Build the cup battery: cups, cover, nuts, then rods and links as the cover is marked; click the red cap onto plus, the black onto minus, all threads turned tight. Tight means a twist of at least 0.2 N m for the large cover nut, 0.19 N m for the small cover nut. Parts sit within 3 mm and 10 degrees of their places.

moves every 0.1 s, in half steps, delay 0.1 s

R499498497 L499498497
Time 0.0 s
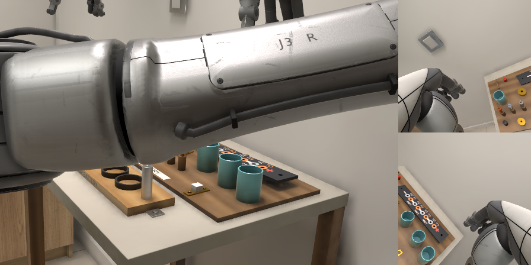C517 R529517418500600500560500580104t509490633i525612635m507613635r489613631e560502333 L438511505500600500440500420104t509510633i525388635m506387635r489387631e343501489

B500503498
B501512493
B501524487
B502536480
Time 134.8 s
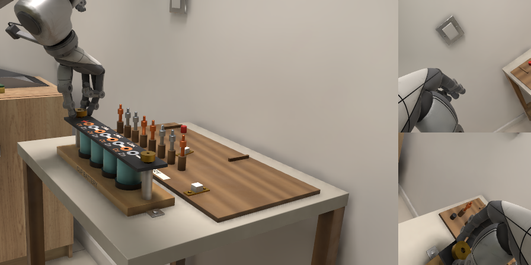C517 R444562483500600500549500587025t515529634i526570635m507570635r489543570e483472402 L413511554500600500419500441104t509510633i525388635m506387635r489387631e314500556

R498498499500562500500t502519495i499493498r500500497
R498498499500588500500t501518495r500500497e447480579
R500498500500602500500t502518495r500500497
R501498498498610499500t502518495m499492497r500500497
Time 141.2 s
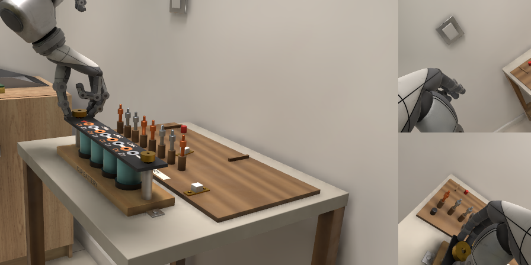C517 R444562484500600500573500568031t515527634i526575635m507574636r489543571e480472408 L413510554500600500419500441104t509510633i525388635m506387635r489387631e314500556

R499500497502448501500t500502500i499495500m500494500
Rt500500499i499494499m500499499
Rt500503499i500497499m500498499
R499498497t501511498i500496499m500496498r500500499
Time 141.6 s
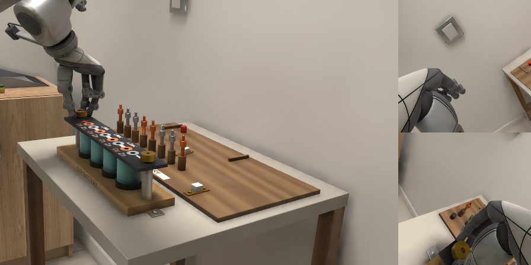C517 R444562483501600500549500587026t515528634i526570636m507570636r489543571e484473402 L413510554500600500419500441104t509510633i525388635m506387635r489387631e314500556

R500498496502506501500t502516497i499495499m499493498r500500497
R500498496500530500500t501515497i499494499
R499498497500562500500t501514496i499494498r500500497
R500500500500588500500t501513497i499493498r500500497e448480581
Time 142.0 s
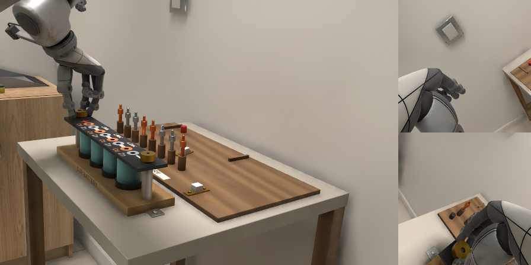C517 R444562483500600500560500580024t515530634i526570636m506570636r489544568e481472407 L413510554500600500419500441104t509510633i525388635m506387635r489387631e314500556

R501500498500604500500t501514496m500492497r500500497
R499498497498610499500t501516496i499493498r500500497
R499498497498612499500t501518495i498492498m500492497r500501497e444508584
R499498497498612499500t501519495m500491497r500501497
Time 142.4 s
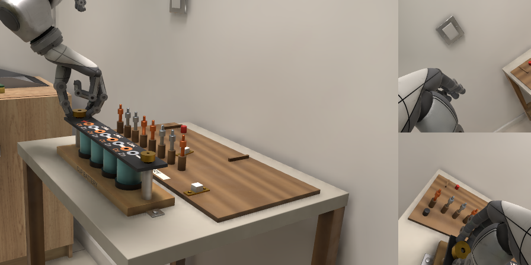C517 R444562483499600500598500520024t515530634i526569636m507570636r489544564e469471424 L413510554500600500419500441104t509510633i525388635m506387635r489387631e315500556

R500498496500612500500t501519495
R500498496500612500500t501519494r500501498
R500498496498610499500t501518494e484536543
R500498496498610499500t501519494r499502499e482522533
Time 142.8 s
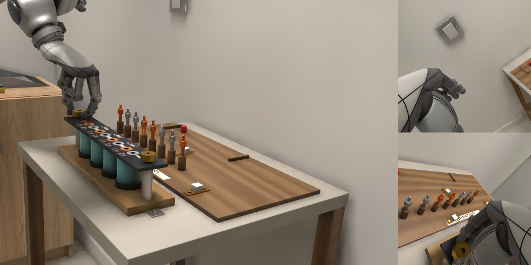C517 R444562483500600501583500445023t515530634i526569636m507570636r489545561e464476434 L413510554500600500419500441104t509510633i525388635m506387635r489387631e315500556

R499498497500610500500t501519495e489516523
R499498497500612500500t501519495
R500498496502610501500t501519495e525532499
R500498496502610501500t501519495
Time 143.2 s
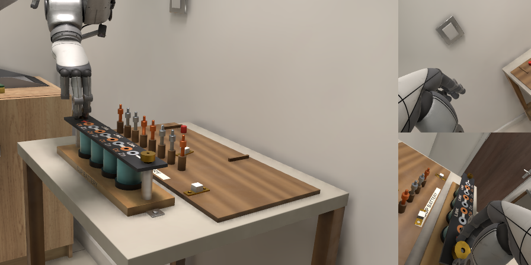C517 R444562483501600499520499402023t515530634i526569636m507569636r488547560e465480436 L413510554500600500419500441104t509510633i525388635m506387635r489387631e315500556

R500498496502610501500t501519495
R499498497502610501500t501519494
R500498496502610501500t501519494
R500498496502612501500t501519494
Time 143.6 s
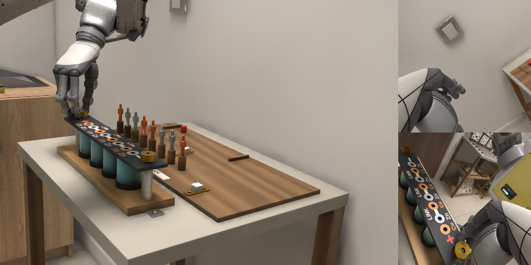C517 R444562483501600499445500416023t515530634i526569636m507570636r488547560e474484428 L413510554500600500419500441104t509510633i525388635m506387635r489387631e314500556

R500498496502610501500t501519495
R499498497502610501500t500518495
R499498497502610501500t500518495
R499498497504612502500t500519495e528470409
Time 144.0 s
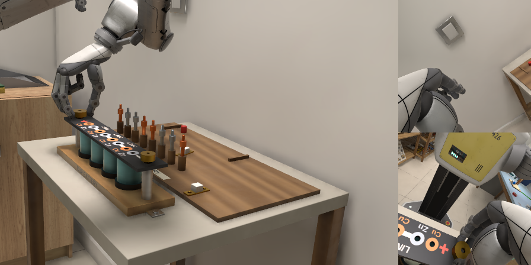C517 R444562483501600498402500480023t515530634i526569636m507569636r488547560e484482412 L413510554500600500419500441104t509510633i525388635m506387635r489387631e314500556

R499498497504612500500t500519495
R499498497503610499500t500519494
R499496497503610499500t500519494
R499496497503610499500t500519494
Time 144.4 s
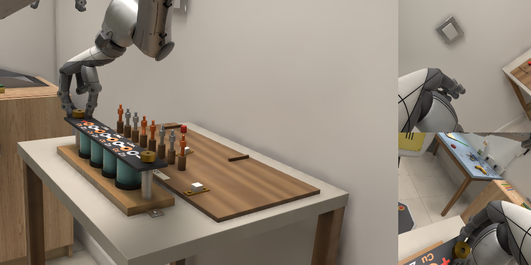C517 R444562483500600499416501555023t515530634i526569636m507569636r488547560e484472397 L413510554500600500419500441104t509510633i525388635m506387635r489387631e314500556

R499496497503608499500t500519495
R499496497503600499500t500518495
R499496497501584498500t500518495
R499496497501552498500t500519495
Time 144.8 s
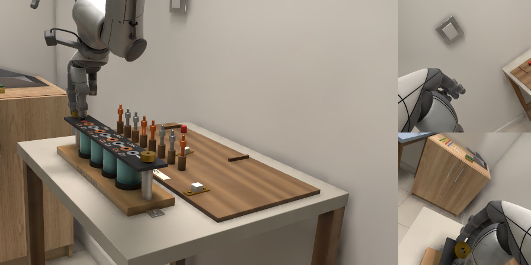C517 R444562483499600500475500597023t515530634i526569636m507570636r488547560e470455396 L413510554500600500419500441104t509510633i525388635m506387635r489387631e314500556

Rt500519495
R502498496t499516496i499494498m500492497
Rt499514496m500493497
Rt499510498i500496499m500495498
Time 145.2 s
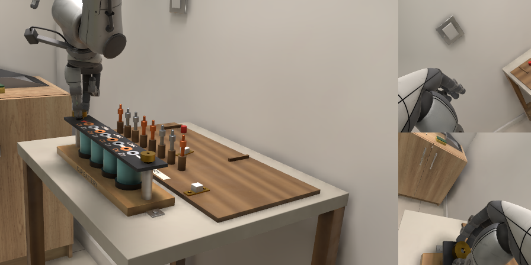C517 R444562483499600500490500600024t515530634i526569636m507570636r488547560e467452397 L413510554500600500419500441104t509510633i525388635m506387635r489387631e315500556

R499498497500484500500t500503499i500498499m500498499
R498500499500462500500t500499500i499500500m499500500
R499500497500430500500
R501500498500404500500i500501500m500501500
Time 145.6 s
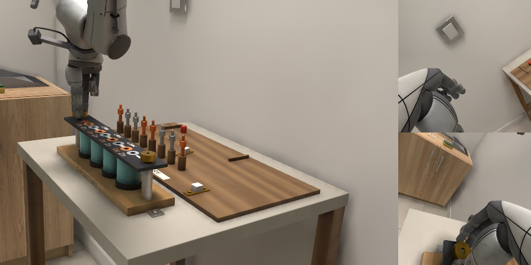C517 R444562483500600500473500596026t515528634i526570636m507571636r488547560e475459395 L413510554500600500419500441104t509510633i525388635m506387635r489387631e315500556

R502500496500388500500t500500499i500501500e573596511
R501498498499384502500t500497500i500503500m501503500
R497498496499384502500i500505500m500506500r500499503
R499498497499386502500t500498500m500504499r501497506
